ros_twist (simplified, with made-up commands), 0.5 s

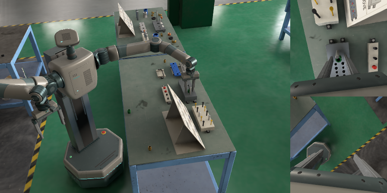R 423 -428 310, 0 0 -100, 0 -100 0, 128. L 643 611 67, 1 0 -100, -62 -79 -1, 46. Base. Camera 1548 -792 1360, -55 55 -63, 73 68 -5

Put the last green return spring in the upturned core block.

right_twist: {linear: {x: 0.000, y: 0.000, z: 0.000}, angular: {x: 0.00, y: 0.00, z: 0.00}}
right_gripper: {position: 0.128}
left_twist: {linear: {x: -0.032, y: -0.060, z: 0.102}, angular: {x: 0.00, y: 0.00, z: 0.00}}
left_gripper: {position: 0.046}
cmd_vel: {linear: {x: 0.000, y: 0.000}, angular: {z: 0.000}}
